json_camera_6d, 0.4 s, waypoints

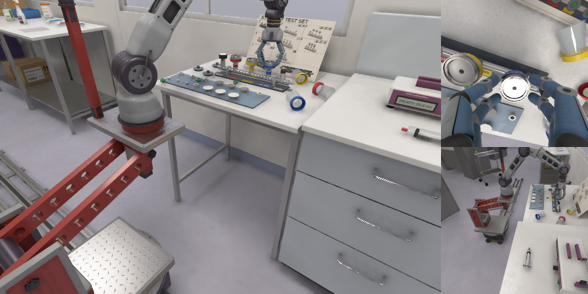R 230 -399 1225, 0 84 54, 96 15 -23, 49, tips 19 -33 146, 18 32 147, -18 32 147, -18 -33 147. Base. Camera 1316, 0 -83 -55
{"arm": {"position": [0.230, -0.399, 1.225], "rotation": [0.274, -0.523, 0.807, 0.962, 0.150, -0.230], "gripper": 0.049, "thumb": [0.019, -0.033, 0.146], "index": [0.018, 0.032, 0.147], "middle": [-0.018, 0.032, 0.147], "ring": [-0.018, -0.033, 0.147]}, "base": [0.000, 0.000, 0.000]}

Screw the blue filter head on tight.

{"arm": {"position": [0.230, -0.399, 1.226], "rotation": [-0.668, -0.420, 0.615, 0.745, -0.369, 0.556], "gripper": 0.049, "thumb": [0.019, -0.033, 0.146], "index": [0.018, 0.033, 0.147], "middle": [-0.018, 0.033, 0.147], "ring": [-0.018, -0.033, 0.147]}, "base": [0.000, 0.000, 0.000]}
